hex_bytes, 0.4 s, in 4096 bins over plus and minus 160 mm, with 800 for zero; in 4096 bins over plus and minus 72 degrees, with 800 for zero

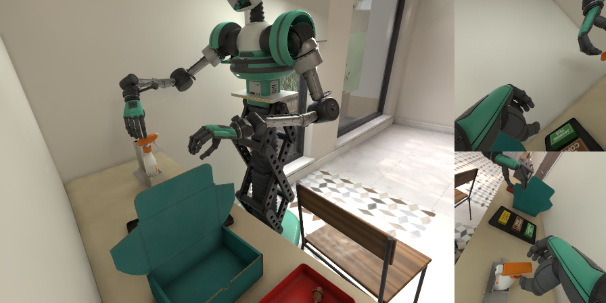R -372 327 948, 3 100 1, 28 0 -96, 43, tips 15 18 124, 21 76 125, 4 76 125, -13 76 122, -28 78 109. L -122 329 723, -65 71 -28, 66 71 26, 30, tips 15 -24 125, 21 -69 125, 4 -69 125, -13 -69 121, -27 -71 109. Base. Camera 571, -3 42 91, 100 7 0

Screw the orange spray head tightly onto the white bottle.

7EF8048CF800803501AC37FE8548048007C48028007BF8018007CA8018007B3800800800800800800800AF6800800800800800800800800800800800800800800800800800800
